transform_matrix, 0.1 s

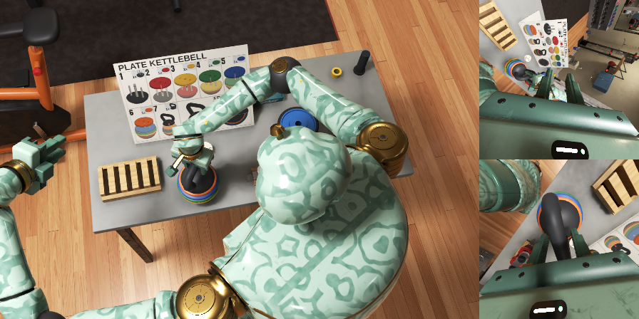R 407 1 178, -1 0 -100, 90 43 -1, 44. L 530 264 502, 35 -74 -57, 24 -51 82, 26. Base. Camera -84 258 1462, 30 -27 -92, -67 -75 0
right matrix: -0.431 0.902 -0.010 0.407 0.902 0.431 0.003 0.001 0.007 -0.007 -1.000 0.178; gripper: 0.044
left matrix: 0.904 0.240 0.353 0.530 0.427 -0.515 -0.743 0.264 0.003 0.823 -0.568 0.502; gripper: 0.026
base: 0.000 0.000 0.000

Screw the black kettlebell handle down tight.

right matrix: -0.435 0.901 -0.009 0.407 0.901 0.435 0.004 0.001 0.007 -0.007 -1.000 0.178
left matrix: 0.904 0.240 0.354 0.529 0.427 -0.515 -0.743 0.264 0.004 0.823 -0.568 0.502
